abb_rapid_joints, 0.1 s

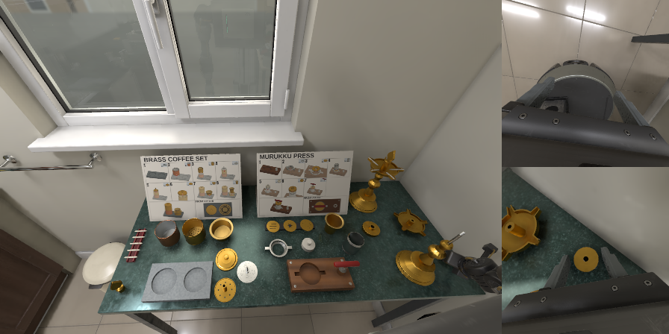R joints 24 67 -113 46 20 -11 -32, 281 -844 825, 44 -48 -75, -74 -68 0, 58. L joints -17 10 -27 25 1 1 -73, 15 312 523, 11 -2 -99, 97 -21 11, 110. Torso joints 923. Base. Camera 131 -18 1624, 71 -16 -69, -22 -98 0
T_ROB_R: MoveAbsJ [24.1,67.4,-113.3,45.5,19.9,-10.8,-32.2], vmax, fine, tool0;
T_ROB_R: g_MoveTo 57.9;
T_ROB_L: MoveAbsJ [-16.6,10.0,-27.3,25.0,0.9,0.5,-73.3], vmax, fine, tool0;
T_ROB_L: g_MoveTo 110.0;
Set_torso [923.5];
Set_base [0.0,0.0,0.0];

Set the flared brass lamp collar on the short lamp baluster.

T_ROB_R: MoveAbsJ [24.0,67.3,-113.3,45.4,19.8,-10.7,-32.1], vmax, fine, tool0;
T_ROB_R: g_MoveTo 17.9;
